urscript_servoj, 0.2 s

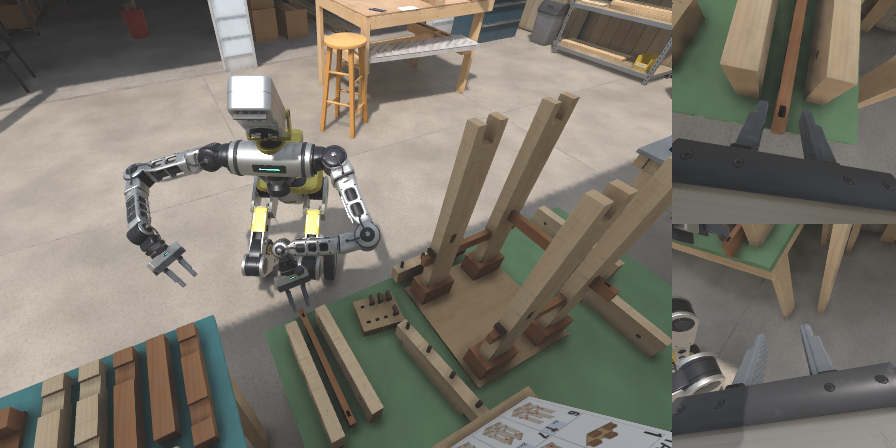R joints 20 76 -31 113 -72 50 -51, 419 -248 158, 32 66 -68, 91 -41 2, 39. L joints 60 29 -91 113 20 -103 112, 446 134 75, 58 34 -74, 50 -87 0, 38. Torso joints 94. Base. Camera 1041 309 1077, -70 -6 -71, -8 100 -1
servoj([0.3461, 1.3279, -0.5362, 1.9662, -1.2632, 0.8662, -0.8855]) # right
rq_move(165) # right
servoj([1.0392, 0.5043, -1.5905, 1.9644, 0.3570, -1.8033, 1.9500]) # left
rq_move(167) # left
set_torso([0.094])
set_base([0.000, 0.000, 0.0000])

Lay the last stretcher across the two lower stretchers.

servoj([1.0259, 0.5220, -1.5921, 1.9042, 0.3411, -1.7265, 1.9313]) # left
rq_move(170) # left
set_base([0.000, 0.000, 0.0003])
